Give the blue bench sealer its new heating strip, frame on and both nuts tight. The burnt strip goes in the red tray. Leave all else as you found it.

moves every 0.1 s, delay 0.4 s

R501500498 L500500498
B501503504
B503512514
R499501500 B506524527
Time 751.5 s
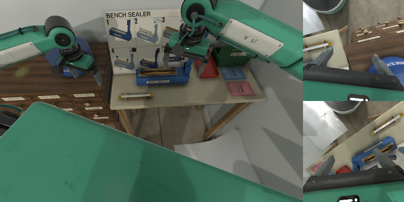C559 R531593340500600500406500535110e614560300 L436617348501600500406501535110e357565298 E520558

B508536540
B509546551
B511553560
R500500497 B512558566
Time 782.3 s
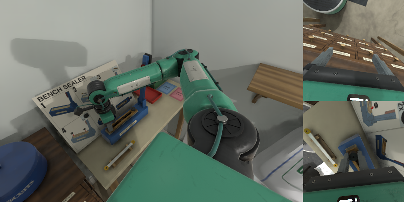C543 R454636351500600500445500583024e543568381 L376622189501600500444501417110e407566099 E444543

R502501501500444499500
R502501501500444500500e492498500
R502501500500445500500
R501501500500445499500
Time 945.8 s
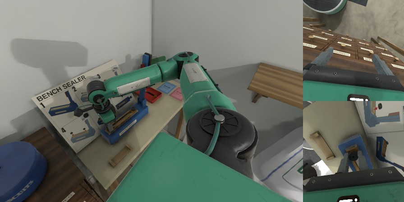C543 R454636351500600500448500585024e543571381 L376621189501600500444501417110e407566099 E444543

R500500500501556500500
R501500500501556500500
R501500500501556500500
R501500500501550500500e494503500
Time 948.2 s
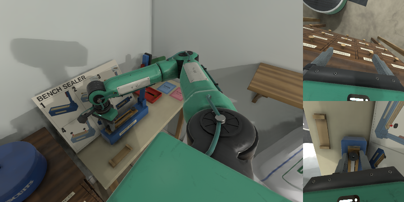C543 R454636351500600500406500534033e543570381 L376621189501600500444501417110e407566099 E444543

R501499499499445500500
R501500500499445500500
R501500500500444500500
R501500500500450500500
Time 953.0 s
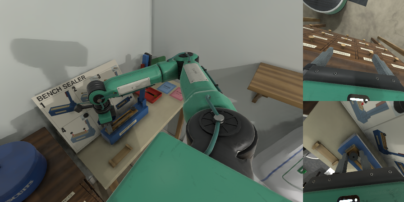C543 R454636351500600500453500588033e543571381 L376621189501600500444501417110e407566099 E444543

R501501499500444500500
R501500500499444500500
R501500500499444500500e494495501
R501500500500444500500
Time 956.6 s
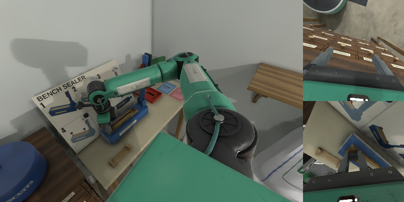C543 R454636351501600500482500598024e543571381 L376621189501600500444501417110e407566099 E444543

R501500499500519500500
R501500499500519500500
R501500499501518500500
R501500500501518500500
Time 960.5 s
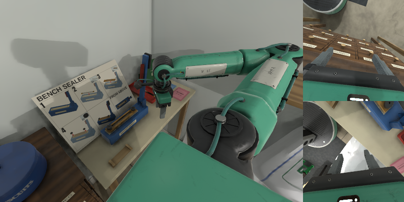C543 R514614357499600500477500597059e608552352 L376621189501600500444501417110e406567099 E444543

hold
hold
hold
hold
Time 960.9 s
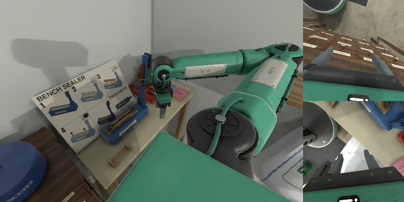C543 R513615357500600500477500597059e608552352 L376621189501600500444501417110e406567099 E444543

hold
hold
hold
hold
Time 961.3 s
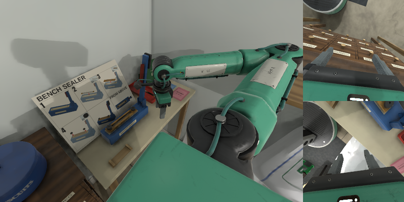C543 R513615357500600500477500597059e608552352 L376621189501600500444501417110e406567099 E444543

done
